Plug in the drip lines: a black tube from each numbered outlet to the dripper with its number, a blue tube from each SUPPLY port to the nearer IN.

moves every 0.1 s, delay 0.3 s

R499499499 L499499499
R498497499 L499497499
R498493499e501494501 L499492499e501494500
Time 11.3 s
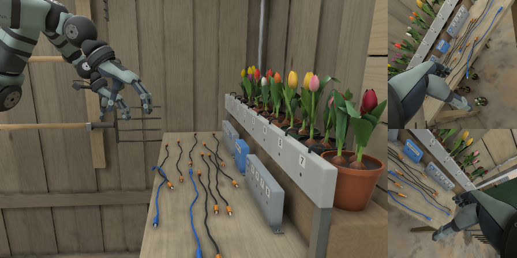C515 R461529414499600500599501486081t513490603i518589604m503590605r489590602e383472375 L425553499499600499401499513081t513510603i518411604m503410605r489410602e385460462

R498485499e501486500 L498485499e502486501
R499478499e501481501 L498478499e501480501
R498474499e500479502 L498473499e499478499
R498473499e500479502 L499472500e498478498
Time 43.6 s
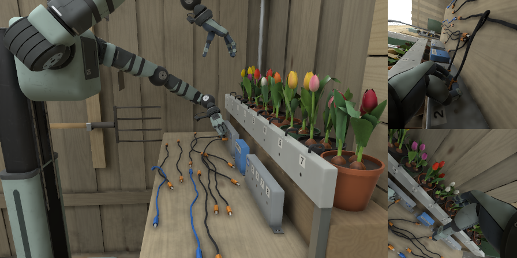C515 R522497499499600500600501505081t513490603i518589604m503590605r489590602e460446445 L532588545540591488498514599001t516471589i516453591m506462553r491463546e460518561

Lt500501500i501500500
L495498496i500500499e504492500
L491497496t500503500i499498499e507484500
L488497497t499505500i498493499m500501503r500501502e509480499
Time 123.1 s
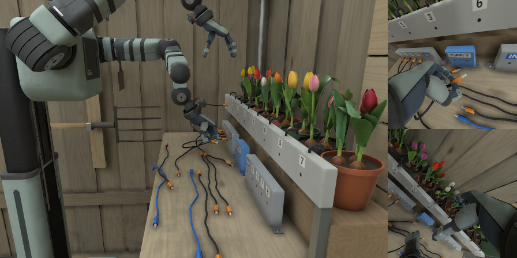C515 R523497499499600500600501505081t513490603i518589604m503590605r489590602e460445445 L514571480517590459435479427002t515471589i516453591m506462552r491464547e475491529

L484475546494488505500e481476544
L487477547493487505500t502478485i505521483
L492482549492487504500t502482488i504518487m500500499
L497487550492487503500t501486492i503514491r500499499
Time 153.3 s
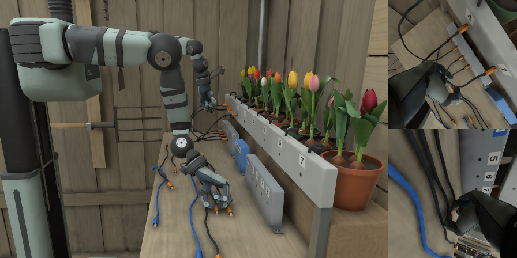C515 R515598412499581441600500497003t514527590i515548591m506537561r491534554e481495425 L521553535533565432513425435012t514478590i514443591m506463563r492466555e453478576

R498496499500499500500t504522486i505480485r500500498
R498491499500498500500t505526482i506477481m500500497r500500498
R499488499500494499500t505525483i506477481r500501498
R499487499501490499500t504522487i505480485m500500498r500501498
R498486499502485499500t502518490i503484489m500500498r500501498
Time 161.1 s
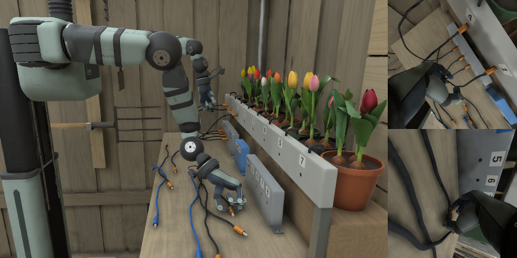C515 R524599410504581441600500506004t514527590i515551592m505537562r491534555e481494421 L521553535533565432513425435012t514478590i514443591m506463563r492466555e453478576

Rt502510496i502491495
Rt501510496i502490495m500500497r500500498
Rm500500497r500500498
Rr500500498
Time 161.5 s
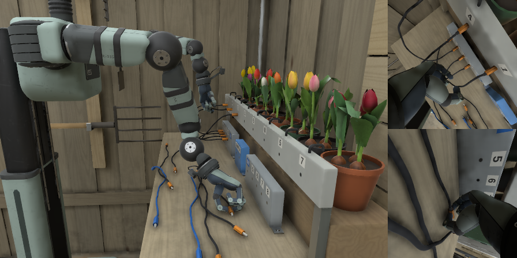C515 R524599410503581441600500506003t515528589i516549591m505537561r491534554e481494421 L521553534533565432513425435012t514478590i514443591m506463563r492466555e453478576

Rm500500497r500500498
hold
Ri500490495m500500498r500501498
R498500500t502513494i501487493m500501498
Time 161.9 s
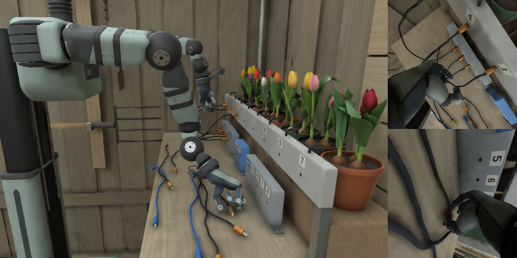C515 R524599410503581441600500506002t515528589i517549591m505537557r491534551e481494420 L521553534533565432513425435012t514478590i514443591m506463563r492466555e453478576

R499495499t503521487i503480486
R500490498500498500500t504524483i506478482r500501499
R499486498500494500500t503521487i505480485m500500499r500501498e501486491
R498485498501489500500t502516492i503483490m500500498
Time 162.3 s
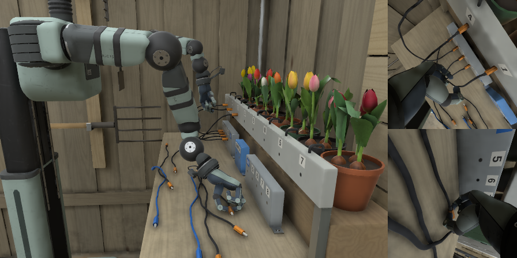C515 R523599410503581441600500506002t515528590i515549591m505537554r491535549e481494421 L521553535533565432513425435012t514478590i514443591m506463563r492466555e453478576

R498484499502485500500t502511495i503487493r500501498
R497483500502482500500t502510495
R497484503501481500500t502511495r500501500
R497485506501481500500
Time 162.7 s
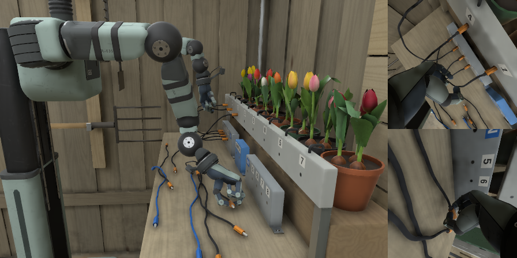C515 R524594410508581442599500514001t515530589i516548591m505538553r491536547e481488417 L521553535533565432513425435012t514478590i514443591m506463563r492466555e453478576

R496486509502481501500
R496486512502481501500
R496486515502481501500
R496486518502481501500
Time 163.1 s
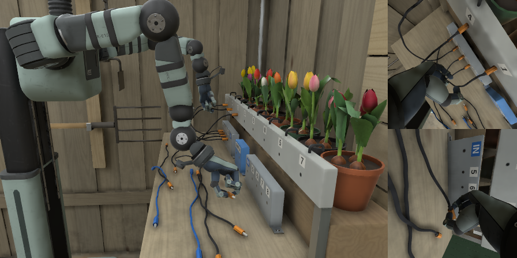C515 R524587411523582448591500541002t515529590i515548592m505538552r491537546e480477414 L521553534533565432513425435012t514478590i514443591m506463563r492466555e453478576

R496487519502481501500
R496488518502481501500
R498488518502481501500
R499489518501481501500
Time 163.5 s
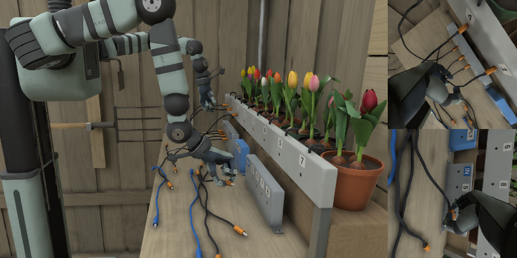C515 R523582418535584458576501565002t515529590i515548592m505538552r491537546e478469416 L521553534533565432513425435012t514478590i514443591m506463563r492466555e453478576

R500490516501480501500
R502492514501480502500
R504494510501481502500
R506496507501481501500
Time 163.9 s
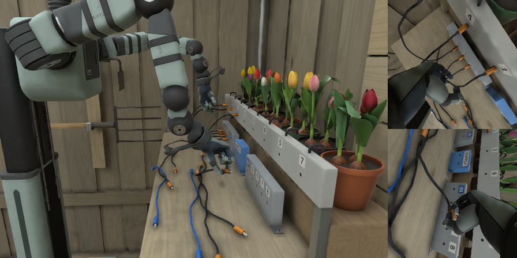C515 R522577426543585471555500583002t515529590i515548592m505538552r491537546e477466417 L521553534533565432513425435012t514478590i514443591m506463563r492466555e453478576

R507498504501481501500
R510500502501482502500
R513502501500482502500
R515502500500483501500
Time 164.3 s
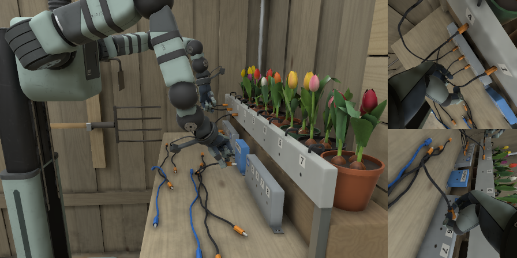C515 R524574431548587485529500596002t515529590i515548592m505538552r491537546e477467415 L521553534533565432513425435012t514478590i514443591m506463563r492466555e453478576

R512502499500487501500
R508501499500492501500
hold
R500499500501499500500
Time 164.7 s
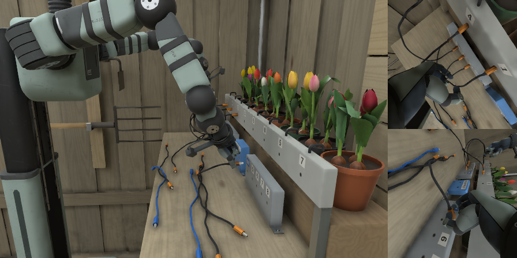C515 R530575433548588499502500600002t515529590i515548592m505538552r491537546e479473412 L521553534533565432513425435012t514478590i514443591m506463563r492466555e453478576

hold
hold
R499502500
R500512501499499501500
